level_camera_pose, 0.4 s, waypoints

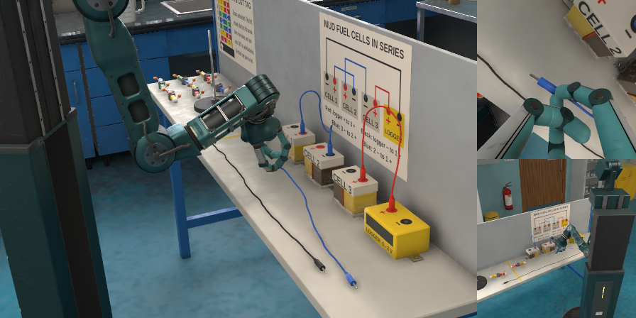R 44 666 1482, 29 94 19, 58 -1 -82, 13, tips 0 28 103, 7 4 149, -7 4 149. Base. Camera 743, -3 40 92, 100 7 0
R511667621529594519558499418013t500500500i500500500m500500500 B500500500

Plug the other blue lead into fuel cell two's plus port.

R516659630558581513570459441011i487493491m512493491
